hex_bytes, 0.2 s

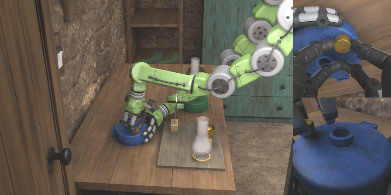R -79 796 1350, -75 21 -62, -63 0 77, 126, tips 19 -76 145, 18 74 146, -18 73 147, -18 -74 146. L -78 750 1303, -16 98 10, -52 0 -86, 18, tips 19 17 146, 18 -17 146, -18 -5 145, -18 4 146. Base. Camera 825, -1 43 90, 100 3 0

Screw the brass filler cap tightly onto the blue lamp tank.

8008008008008008000DA80080080080080080080080080080080080081379D7FF90B807D73F9B800800800800800800800800800800800800800800800
